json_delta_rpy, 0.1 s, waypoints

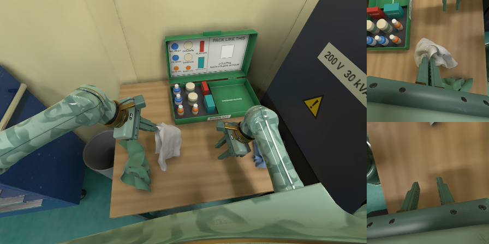R 337 -200 74, 2 41 -91, 100 -5 0, 36. L 410 29 203, 11 -58 -81, -94 20 -28, 3. Base. Head -11 56. Camera 111 -14 660, 55 -11 -83, -20 -98 0

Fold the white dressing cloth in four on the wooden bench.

{"right": {"position": {"x": 1.1, "y": -3.9, "z": -1.3}, "rotation": {"roll": 0.9, "pitch": 0.1, "yaw": -0.5}}, "left": {"position": {"x": -1.7, "y": -3.6, "z": 16.6}, "rotation": {"roll": -2.3, "pitch": -0.1, "yaw": 0.7}, "grip": 0.00}, "base": {"forward": -0.1, "left": 0.1, "turn_left": 0.0}, "head": {"pan": 1.0, "tilt": -0.1}}
